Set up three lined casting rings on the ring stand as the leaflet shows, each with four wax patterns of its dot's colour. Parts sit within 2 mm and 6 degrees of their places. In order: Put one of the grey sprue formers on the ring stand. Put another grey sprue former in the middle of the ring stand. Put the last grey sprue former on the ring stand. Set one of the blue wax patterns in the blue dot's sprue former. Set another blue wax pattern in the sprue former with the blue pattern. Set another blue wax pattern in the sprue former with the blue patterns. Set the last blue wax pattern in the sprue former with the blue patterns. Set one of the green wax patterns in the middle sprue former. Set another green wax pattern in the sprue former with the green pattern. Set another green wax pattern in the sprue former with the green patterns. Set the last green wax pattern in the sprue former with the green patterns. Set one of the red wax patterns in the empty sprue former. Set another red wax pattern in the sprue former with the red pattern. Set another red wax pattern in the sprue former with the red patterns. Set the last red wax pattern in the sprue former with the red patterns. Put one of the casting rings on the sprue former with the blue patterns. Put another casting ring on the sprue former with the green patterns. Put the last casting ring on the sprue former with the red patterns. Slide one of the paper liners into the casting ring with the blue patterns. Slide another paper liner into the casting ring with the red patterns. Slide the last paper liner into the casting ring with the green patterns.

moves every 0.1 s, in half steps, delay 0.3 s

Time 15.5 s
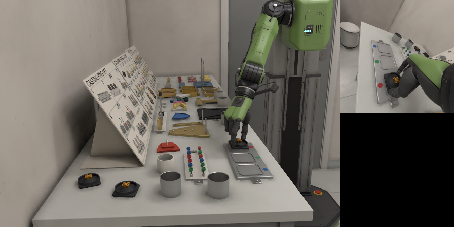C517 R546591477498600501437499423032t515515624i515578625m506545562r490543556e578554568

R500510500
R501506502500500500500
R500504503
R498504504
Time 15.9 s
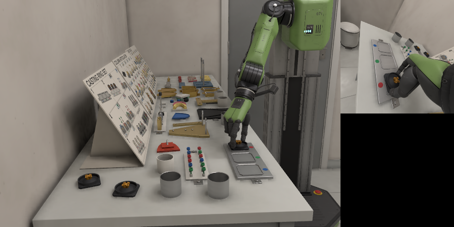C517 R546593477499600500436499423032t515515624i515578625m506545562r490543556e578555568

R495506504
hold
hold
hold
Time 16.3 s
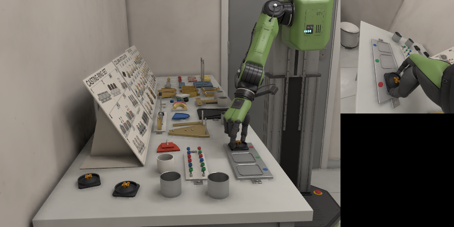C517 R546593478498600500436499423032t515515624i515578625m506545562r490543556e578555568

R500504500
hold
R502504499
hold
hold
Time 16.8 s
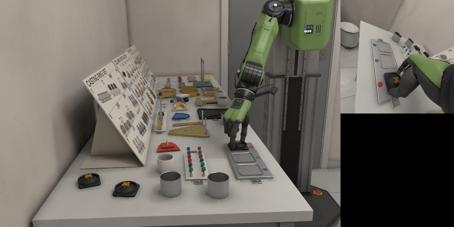C517 R546593478498600500436499423032t515515624i515578625m506545562r490543556e578555569

Rt500505500i501495500
Rt501500500i501500500
Rt500498500i500502500
Rt500497500i500503500
Rt500496500i500503500
Rt500492500i500508500m500499503r500499502
Rt500489500i500511500m500499507r500498506
Rt500489500i500511500m500498508r500497507
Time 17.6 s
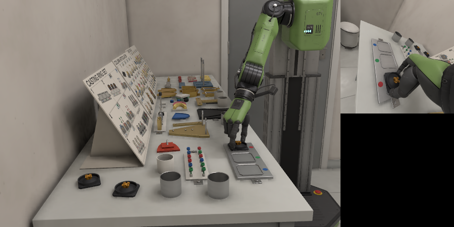C517 R546593477498600500436499423035t515513624i515581625m506545562r490543556e578555568

Rt500494500i500505500m500499507r500498506
Rt501500500i500499500m500500505r500499504
R501488502t500502500r500500503
R501468502t500503500m500501502
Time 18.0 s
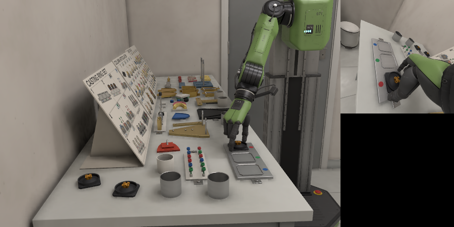C517 R546594477498600500436499423051t515502624i515592625m506543570r490540562e578555568

R498446501500500503500
R497428500m500500501
R482428499502500506500
R454446500502500509500
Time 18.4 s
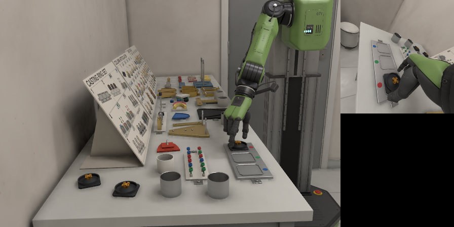C517 R546588478497600500436499423048t515504624i515590625m506544574r490540566e577554568

R442468500503500510500
R443484499502500509500
R462494500
R483498501500502503500
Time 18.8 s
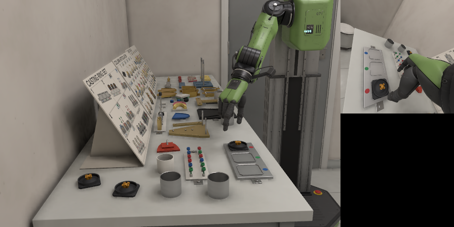C517 R538576478492600501436496423048t515504624i515590625m506543574r490540566e573549565

R497498502
R500500503
hold
hold
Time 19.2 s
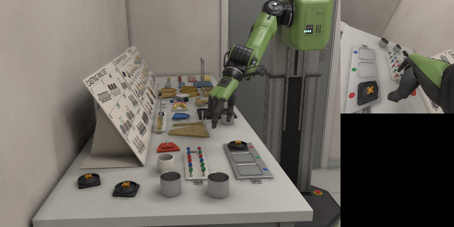C517 R533575478490599502436495424048t515504624i515590625m506543574r490540566e571547565

hold
B504500499
B512500496
B521500491
B529500488
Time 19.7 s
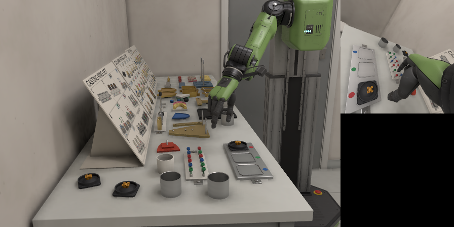C517 R533575478489599502436495424048t515504624i515590625m506543574r490540566e571547565

B537499484
B545499481
B552499480
B557499479
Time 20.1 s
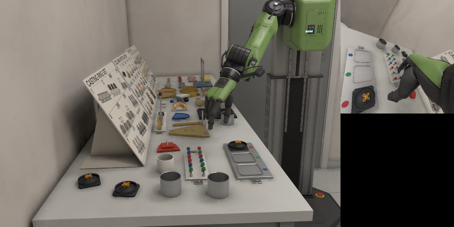C517 R528575471489599502434494425048t515504624i515590625m506543574r490540566e568547556

R500502497 B562499475
B566498473
B569498471
B571498471
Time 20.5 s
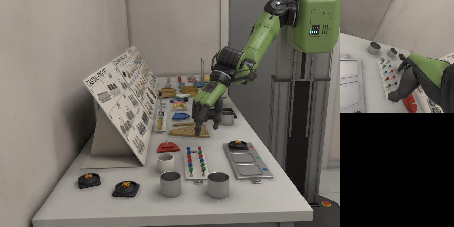C517 R518575459490599502430494429048t515504624i515590625m506543574r490540566e563547543

B572498472
B571498472
B569498473
B567498473
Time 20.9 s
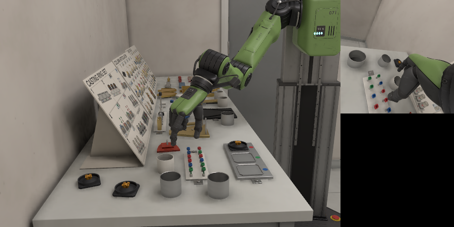C517 R499575440490599504423494436048t515504624i515590625m506543574r490540566e550547517

B564498474
B559499477
B554499480
B548499481
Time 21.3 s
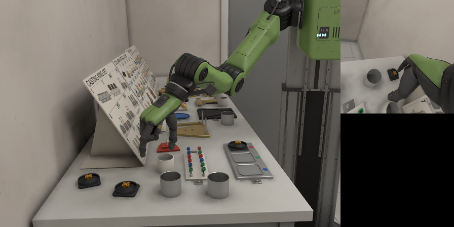C517 R480575425490599505418495443048t515504624i515590625m506543574r490540566e538547497

B541499483
B533499487
B524499491
B516500495
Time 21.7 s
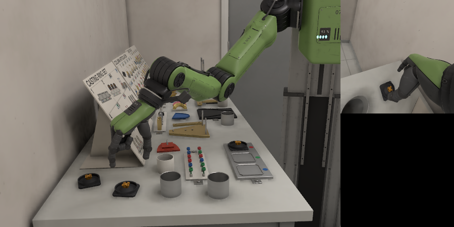C517 R465575414491599505415495448048t515504624i515590625m506543574r490540566e528547483

B507500498
hold
hold
hold
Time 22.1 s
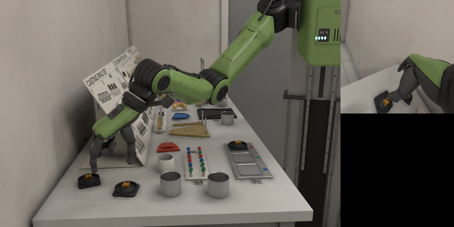C517 R459575409491599505414495450048t515504624i515590625m506543574r490540566e524547478

hold
hold
hold
hold
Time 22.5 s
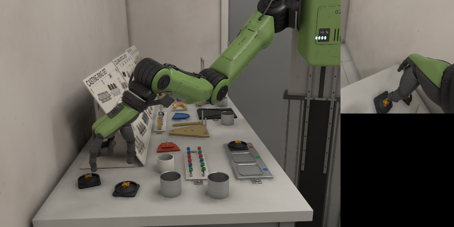C517 R459575409491599505414494450048t515504624i515590625m506543574r490540566e525547479

R482502517506500501500
R462506538512500503500
R442508556516502505500
R431508570518502504500
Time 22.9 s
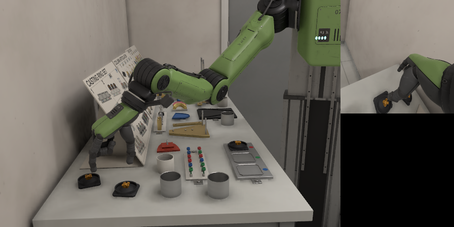C517 R459575410491599505413494450048t515504624i515590625m506543574r490540566e525547479

R428506575520502505500
R434506569517502506500
R453512553511500505500
R473516533508500503500
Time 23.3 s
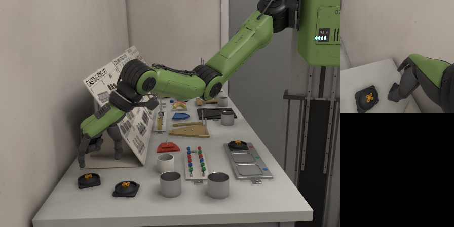C517 R446577423488598518413498451048t515504624i515590625m506543574r490540566e518542483

R489510514
hold
hold
R502500501
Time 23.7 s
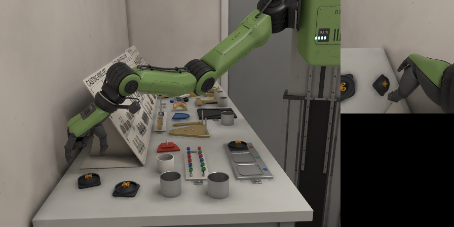C517 R437580433486596526413500451048t515504624i515590625m506543574r490540566e516540485

R502504501
R500520500
R501540498498500499500
R501558498497498498500
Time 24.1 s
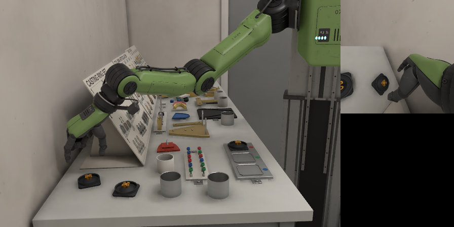C517 R437580433485595526413500451048t515504624i515590625m506543574r490540566e516541486

R501564498
R501556498
R501538498497498501500
R501518498
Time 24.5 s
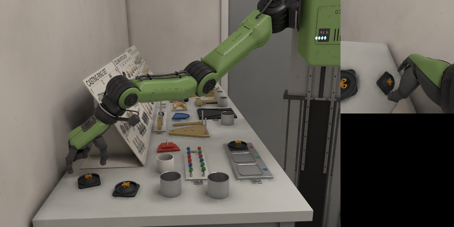C517 R437591433486596525413500450048t515504624i515590625m506543574r490540566e517542485

R502506501
hold
R500500500
hold
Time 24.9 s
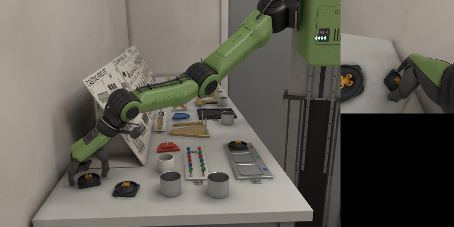C517 R437596433486596523414500449048t515504624i515590625m506543574r490540566e518543485

Rt500504500i500496500
Rt500505500i500495500
Rt500505500i500495500
Rt500504500i500495500
Rt500504500i500495500
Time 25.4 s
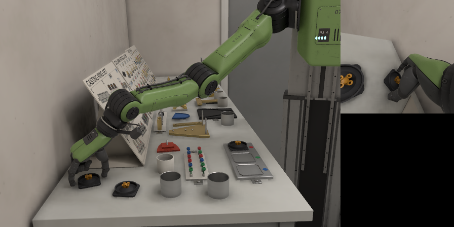C517 R437596433486596523414500449044t515507624i515587625m506543574r490540566e518543485

Rt500504500i500495500
Rt500504500i500495500
Rt500499500i500499500
Rt500503500i500496500m500500499
Rt501508499i501492499m500500497r500500497
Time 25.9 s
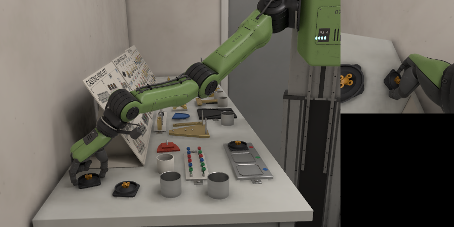C517 R437596433486596523414500449036t515511624i515581626m506543574r490540566e518543485

R500498500t501510499i501490499
R500484500500502500500t501511499i501489499m500500497
R500470500t500511499m500500497r500500497
R500464500502502501500m500500497
R502466501t500511499m500500497r500500497
R501478498m500500497r500501497
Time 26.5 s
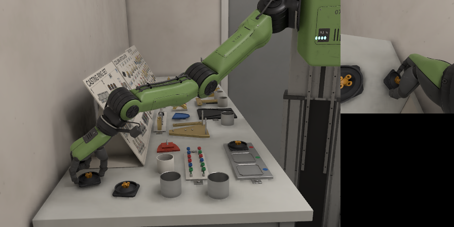C517 R437593433486596523413500450033t515513624i516579625m506544570r490540562e518543485

hold
Ri500490499m500500497r500501497
hold
hold
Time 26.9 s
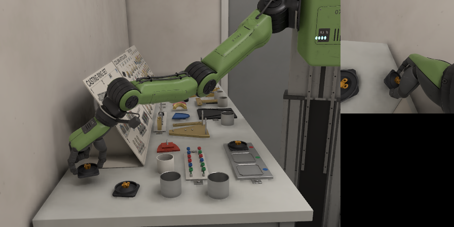C517 R437588433486596524413500451032t515514624i516578625m506544567r490541559e517542485

R502494501m500501498r500501499
R500484500e500484500
R500472500e500470500
R500460500e500460500
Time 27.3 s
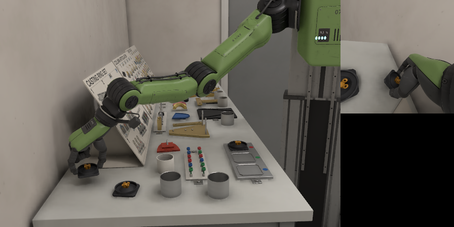C517 R437588433486596524413500451032t515514624i515578625m506544564r490541556e517542485

R502454501e499458502
R502444501e499454502
R500444500e499454502
R500452500e500456500
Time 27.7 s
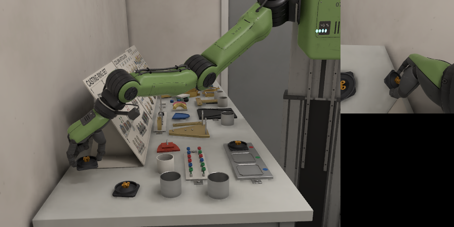C517 R437580433486596524413500451032t515514624i515578625m506545563r490542556e517535485

R502458501e500458500
R502458501e500456500
R500452500e500454500
R500452500e500454500
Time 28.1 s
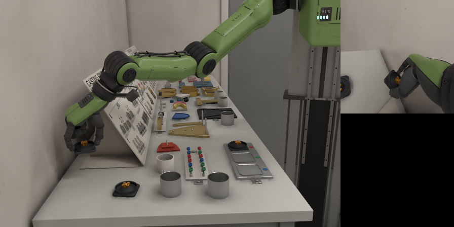C517 R437570433486596525413500451032t515514624i515578625m506545563r490542556e517525486

R500452500e500454500
R500456500e500456500
R500456500e500458500
R502458501e500460500
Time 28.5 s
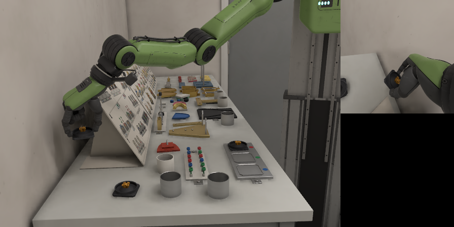C517 R437560433486596525413500451032t515514624i515578625m506545563r490542556e517515485

R502456501e500458500
R502454501e500456500
R500454500e500454500
R500454500e500454500
